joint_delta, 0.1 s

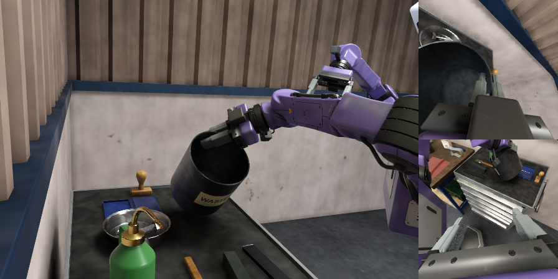R joints 142 67 85 124 122 77 -43, 339 -87 316, 16 73 -66, 99 -11 12, 94. L joints 154 63 42 127 34 76 -79, 566 292 217, 86 19 -46, 46 -67 58, 13. Torso joints 745. Camera 232 1030 405, 39 -89 -22, -91 -42 6

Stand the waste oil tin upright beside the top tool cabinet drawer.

L498441497465594517393487
